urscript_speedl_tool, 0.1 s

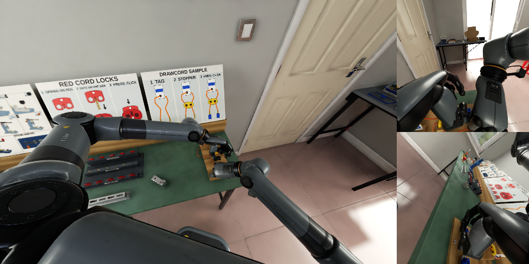R 96 631 275, -8 94 33, -99 -12 7, 0, tips 17 39 108, 24 52 108, 6 44 65, -13 42 58. L 114 547 316, 26 84 -47, -91 5 -41, 5, tips 17 -31 108, 25 -62 109, 6 -44 74, -13 -40 67. Base. Head 15 49. Camera 1455, 0 75 66, 100 0 0

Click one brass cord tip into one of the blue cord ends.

speedl(in_tool([-0.022, -0.013, -0.049, -0.14, -0.24, -0.08]), a=5) # right
rq_move(255) # right
set_thumb([0.000, 0.000, 0.000]) # right
set_index([0.000, 0.000, 0.000]) # right
set_middle([0.000, 0.000, 0.000]) # right
set_ring([0.000, 0.000, 0.000]) # right
speedl(in_tool([0.005, 0.004, -0.003, 0.05, -0.04, 0.02]), a=5) # left
rq_move(240) # left
set_thumb([0.000, 0.000, 0.000]) # left
set_index([0.000, 0.000, 0.000]) # left
set_middle([0.000, 0.000, 0.000]) # left
set_ring([0.000, 0.000, 0.000]) # left
set_base([0.000, 0.000, 0.00])
set_head([0.00, 0.00])
